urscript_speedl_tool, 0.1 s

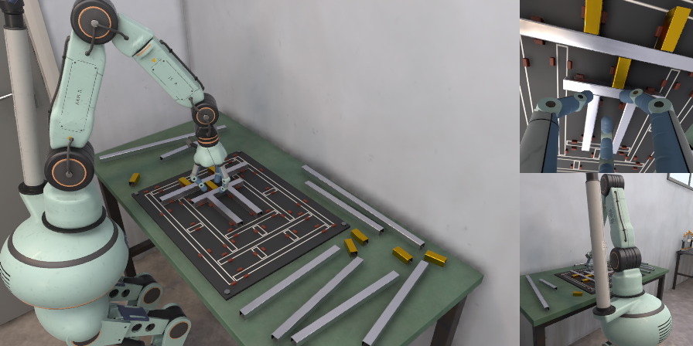R -163 793 1122, 2 100 1, 95 -2 32, 45, tips 0 -30 147, 26 15 147, -26 15 146. Base. Camera 844, -2 56 83, 100 3 0

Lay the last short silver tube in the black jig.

speedl(in_tool([0.192, -0.041, 0.000, 0.01, 0.00, 0.73]), a=5)
rq_move(176)
set_thumb([0.000, 0.000, 0.000])
set_index([0.000, 0.000, 0.000])
set_middle([0.000, 0.000, 0.000])
set_base([0.000, 0.000, 0.00])
